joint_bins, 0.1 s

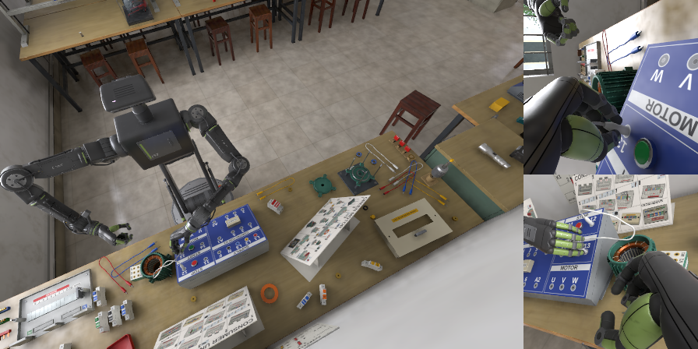R joints -31 116 -26 116 58 42 83, 354 -282 931, -1 87 -50, 100 3 4, 12, tips 17 28 106, 17 66 107, 7 44 74, -10 40 66, -21 39 60. L joints 64 18 -73 83 90 -45 -91, 530 -100 908, 58 -39 -72, 57 82 1, 0, tips 13 -43 123, 23 -61 127, 4 -52 125, -12 -51 122, -28 -53 109. Torso joints 414. Base. Camera 950 167 2018, -48 19 -86, 43 90 -4

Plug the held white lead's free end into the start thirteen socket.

128 128 128 128 128 128 128 32 128 128 128 128 128 128 128 128 128 128 128 128 128 128 128 128 128 128 128 128 128 128 55 128 132 129 128 125 128 128 127 128 128 124 128 128 127 128 128 128 128 128
